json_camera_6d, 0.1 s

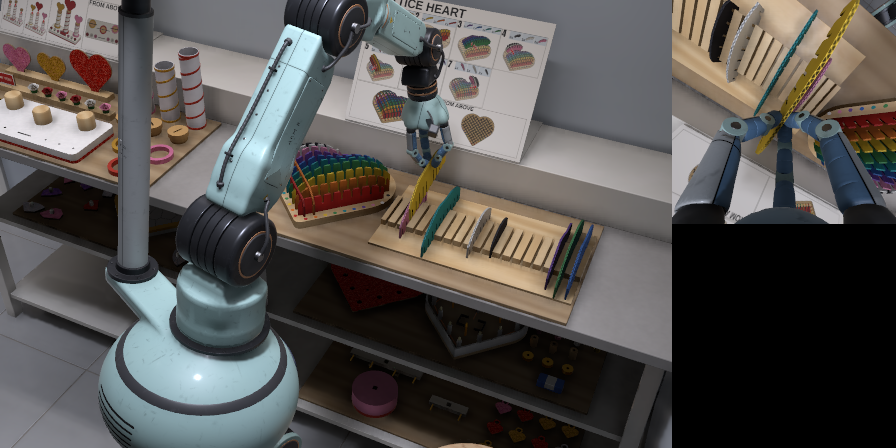R 192 -131 1746, 14 82 55, -91 -12 41, 1, tips 0 -11 146, 6 4 146, -5 4 146. Base. Camera 1906, 0 -79 -61
{"arm": {"position": [0.192, -0.131, 1.746], "rotation": [-0.399, 0.560, -0.726, -0.906, -0.116, 0.408], "gripper": 0.001, "thumb": [0.000, -0.011, 0.146], "index": [0.006, 0.004, 0.146], "middle": [-0.005, 0.004, 0.146]}, "base": [0.000, 0.000, 0.000]}

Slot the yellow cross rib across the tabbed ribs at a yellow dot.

{"arm": {"position": [0.149, -0.152, 1.754], "rotation": [-0.292, 0.576, -0.764, -0.947, -0.061, 0.316], "gripper": 0.000, "thumb": [0.000, 0.001, 0.140], "index": [-0.007, -0.004, 0.137], "middle": [0.008, -0.004, 0.137]}, "base": [0.000, 0.000, 0.000]}
